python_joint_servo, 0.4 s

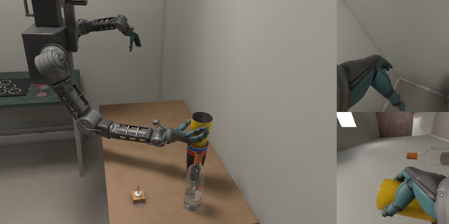R joints 25 8 20 68 26 28 84, 686 -522 317, 79 10 60, 13 -99 -1, 83, tips 16 -2 124, 20 98 127, 3 95 125, -13 94 122. L joints -10 81 22 132 51 -99 90, 439 450 335, 13 -4 -99, -55 -84 -4, 96, tips 15 12 123, 21 -106 124, 4 -106 125, -13 -107 122. Torso joints 401. Base. Camera 387 -1527 956, 14 86 -50, 99 -13 6
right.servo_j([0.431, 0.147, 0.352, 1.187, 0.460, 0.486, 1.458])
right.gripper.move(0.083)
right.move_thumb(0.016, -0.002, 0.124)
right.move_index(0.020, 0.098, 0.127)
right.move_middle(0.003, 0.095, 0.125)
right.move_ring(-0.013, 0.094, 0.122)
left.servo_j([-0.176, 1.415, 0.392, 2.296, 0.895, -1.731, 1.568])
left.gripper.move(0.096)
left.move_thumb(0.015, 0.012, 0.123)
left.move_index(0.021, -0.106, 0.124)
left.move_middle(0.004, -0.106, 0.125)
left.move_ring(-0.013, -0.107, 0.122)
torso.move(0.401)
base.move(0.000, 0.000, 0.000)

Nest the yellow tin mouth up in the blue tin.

right.servo_j([0.442, 0.191, 0.288, 0.967, 0.443, 0.678, 1.553])
right.gripper.move(0.068)
right.move_thumb(0.016, 0.016, 0.126)
right.move_index(0.020, 0.094, 0.128)
right.move_middle(0.004, 0.088, 0.125)
right.move_ring(-0.013, 0.092, 0.122)
left.servo_j([-0.175, 1.418, 0.392, 2.295, 0.897, -1.731, 1.569])
